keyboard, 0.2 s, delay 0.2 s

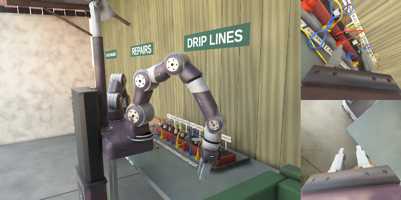R 195 455 842, -20 97 11, 6 -10 99, 32. L 17 542 1603, 94 5 33, 24 -76 -60, 47. Base. Camera 636, -1 17 99, 100 4 0

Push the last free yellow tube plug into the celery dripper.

L> a1 f5 s3 i5 e5 j3
